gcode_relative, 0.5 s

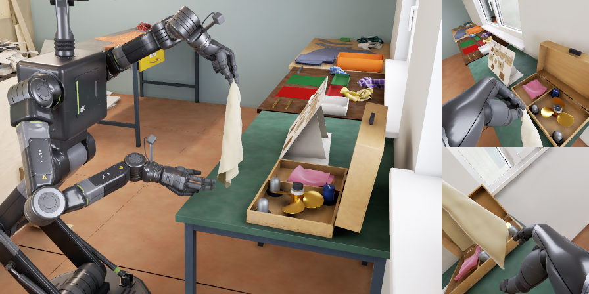R 508 -62 898, 69 68 -26, 71 -71 0, 80, tips 15 -1 124, 23 95 125, 6 94 125, -10 41 66, -21 39 59. L 580 -25 1211, 40 -13 -91, -31 -95 0, 0, tips 16 -43 125, 26 -51 126, 8 -49 126, -10 -43 56, -22 -42 51. Base. Camera 930 -1431 1556, -24 90 -36, 96 27 2

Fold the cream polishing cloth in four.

T1 G91 G1 X7.8 Y7.8 Z-2.6
